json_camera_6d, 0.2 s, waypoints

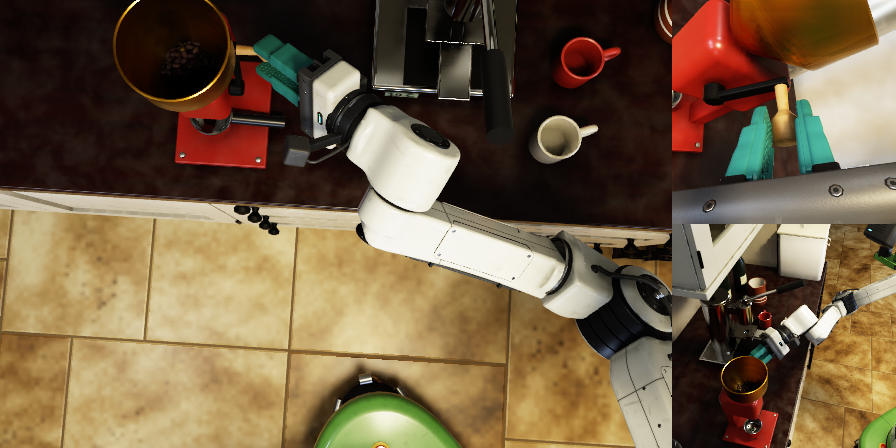R -78 -195 780, -72 -59 36, 2 -54 -84, 24. Camera 1891, 0 -8 -100
{"arm": {"position": [-0.078, -0.195, 0.780], "rotation": [-0.691, 0.603, -0.399, 0.016, -0.539, -0.842], "gripper": 0.024}}

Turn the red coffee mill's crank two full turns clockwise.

{"arm": {"position": [-0.075, -0.225, 0.805], "rotation": [-0.702, 0.598, -0.387, 0.022, -0.525, -0.851], "gripper": 0.000}}
